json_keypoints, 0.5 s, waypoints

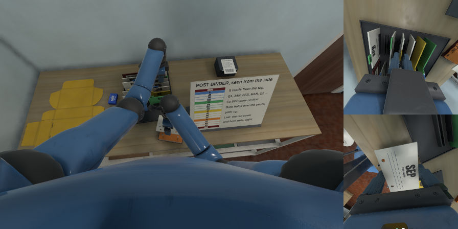R 373 11 96, 0 1 -100, 98 -17 0, 89. L 635 63 131, 0 0 -100, -99 -14 0, 14. Base. Head 0 66. Camera 91 0 855, 41 0 -91, 0 -100 0
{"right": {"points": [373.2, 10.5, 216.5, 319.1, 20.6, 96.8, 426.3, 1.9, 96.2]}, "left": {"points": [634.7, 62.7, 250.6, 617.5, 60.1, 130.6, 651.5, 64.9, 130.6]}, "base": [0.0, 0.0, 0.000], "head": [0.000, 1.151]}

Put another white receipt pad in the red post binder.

{"right": {"points": [351.0, 1.1, 212.2, 302.3, 10.4, 92.3, 399.7, -6.5, 92.2]}, "left": {"points": [633.0, 63.3, 212.7, 616.1, 60.5, 92.7, 650.0, 65.4, 92.7]}, "head": [-0.001, 1.148]}
